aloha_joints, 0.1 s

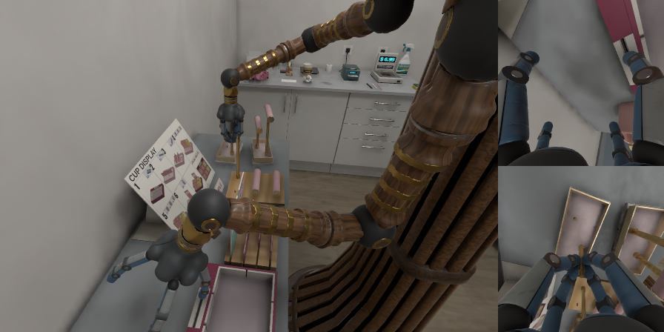R joints 73 73 -112 104 68 -73 -115, 581 -429 119, 0 0 -100, -88 47 0, 11, tips 0 -15 179, 16 0 180, 0 16 180, -15 0 179. L joints 78 -10 -60 120 -4 -87 -7, 604 338 118, 46 8 -88, -86 -22 -47, 195, tips 0 110 179, 110 0 179, 0 -110 179, -110 0 179. Torso joints 541. Base. Camera 352 667 719, 11 -82 -56, -99 -14 2
[1.360, -0.179, -1.054, 2.091, -0.072, -1.512, -0.125, 1.00, 0.000, 0.110, 0.179, 0.110, 0.000, 0.179, 0.000, -0.110, 0.179, -0.110, 0.000, 0.179, 1.268, 1.281, -1.956, 1.808, 1.179, -1.282, -2.002, 0.06, 0.000, -0.015, 0.179, 0.016, 0.000, 0.180, 0.000, 0.016, 0.180, -0.015, 0.000, 0.179, 0.541, 0.000, 0.000, 0.000]

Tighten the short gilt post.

[1.360, -0.179, -1.053, 2.091, -0.072, -1.512, -0.125, 1.00, 0.000, 0.110, 0.179, 0.110, 0.000, 0.179, 0.000, -0.110, 0.179, -0.110, 0.000, 0.179, 1.269, 1.278, -1.952, 1.808, 1.179, -1.287, -1.978, 0.00, 0.000, -0.011, 0.179, 0.014, 0.000, 0.179, 0.000, 0.012, 0.179, -0.011, 0.000, 0.179, 0.541, 0.000, 0.000, 0.000]
